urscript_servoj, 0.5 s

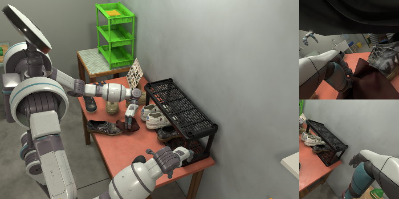R joints 3 53 32 110 75 -76 -19, 537 -574 389, 17 7 -98, 93 33 18, 108, tips 21 -6 153, 30 122 155, 6 122 154. L joints 43 24 -40 66 95 -97 -102, 572 96 58, -21 -30 -93, 53 77 -37, 2, tips 21 -38 153, 32 -62 155, 7 -59 154. Torso joints 562. Base. Camera -20 -1189 1399, 40 69 -61, 88 -46 7
servoj([0.0445, 0.9173, 0.5519, 1.9162, 1.3012, -1.3308, -0.3327]) # right
rq_move(24) # right
set_thumb([0.021, -0.006, 0.153]) # right
set_index([0.030, 0.122, 0.155]) # right
set_middle([0.006, 0.122, 0.154]) # right
servoj([0.7438, 0.4105, -0.6958, 1.1455, 1.6624, -1.7001, -1.7816]) # left
rq_move(251) # left
set_thumb([0.021, -0.038, 0.153]) # left
set_index([0.032, -0.062, 0.155]) # left
set_middle([0.007, -0.059, 0.154]) # left
set_torso([0.562])
set_base([0.000, 0.000, 0.0000])

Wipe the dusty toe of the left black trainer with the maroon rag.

servoj([0.0437, 0.9168, 0.5523, 1.9169, 1.3010, -1.3311, -0.3326]) # right
rq_move(23) # right
set_thumb([0.022, -0.007, 0.153]) # right
servoj([0.7408, 0.4512, -0.6574, 1.2793, 1.6948, -1.7147, -1.6588]) # left
rq_move(255) # left
set_thumb([0.024, -0.063, 0.145]) # left
set_index([0.029, -0.045, 0.147]) # left
set_middle([0.007, -0.053, 0.150]) # left
set_base([0.000, 0.000, 0.0001])
